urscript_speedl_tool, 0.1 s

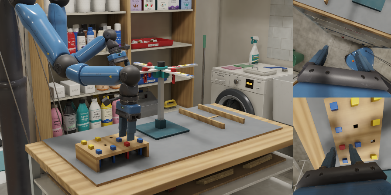R -77 502 1352, -7 100 -5, -60 0 80, 42. L -124 416 2038, 33 92 -21, -71 9 -70, 84. Base. Camera 612, 0 26 97, 100 0 0

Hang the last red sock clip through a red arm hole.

speedl(in_tool([-0.006, -0.001, 0.064, 0.00, 0.00, 0.00]), a=5) # right
rq_move(141) # right
speedl(in_tool([0.000, 0.000, 0.000, 0.00, 0.00, 0.00]), a=5) # left
rq_move(26) # left
set_base([0.000, 0.000, 0.00])
